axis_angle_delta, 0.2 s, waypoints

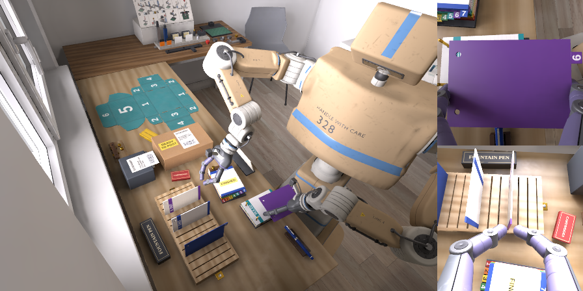R 462 -285 139, 56 -14 -82, -25 -97 0, 8, tips 0 -12 146, 0 12 147. L 283 -36 61, -12 -49 -87, -97 26 -1, 126, tips 0 79 143, 0 -81 141. Base. Camera 861 111 914, -52 -45 -72, -70 71 7

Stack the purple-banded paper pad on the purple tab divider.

right position: 0.2 -0.1 -0.4; rotation: 0.25 0.97 0.07 0.1; thumb: 0.0 0.0 0.0; index: 0.0 0.0 0.0
left position: 0.0 -0.8 0.1; rotation: 0.92 -0.22 0.33 1.5; thumb: 0.0 -3.0 0.8; index: 0.0 4.8 0.9
